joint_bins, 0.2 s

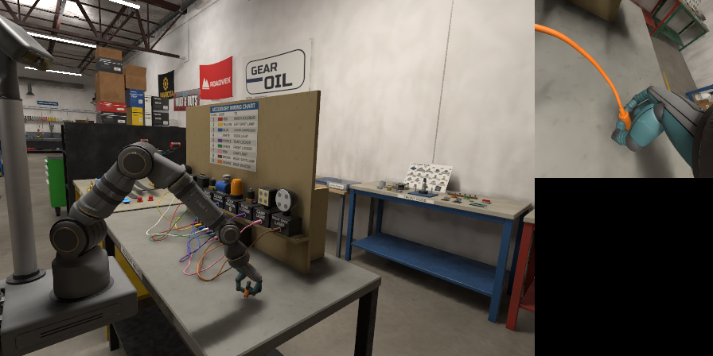R joints 41 32 10 107 -17 20 26, 453 -234 893, -14 22 -97, 71 -66 -25, 2, tips 14 28 89, 16 48 91, 5 37 54. Torso joints 582. Base. Camera -34 -882 1383, 64 75 -15, 76 -65 4

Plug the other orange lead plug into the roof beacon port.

136 113 144 125 134 152 104 0 128 128 128 128 128 128 128 128 128 128 128 128 128
